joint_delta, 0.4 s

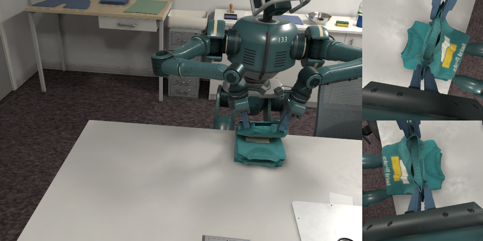R joints 85 38 -80 105 -83 82 -26, 434 -74 865, -4 30 -95, 100 6 -2, 9. L joints 102 35 -101 106 -76 68 -18, 433 56 865, 1 -29 -96, -100 -5 1, 9. Torso joints 269. Base. Camera 1613 -212 1559, -86 -7 -51, -11 99 3

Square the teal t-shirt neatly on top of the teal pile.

R505505502517495501512498 L507504502515495499512495 B500500500
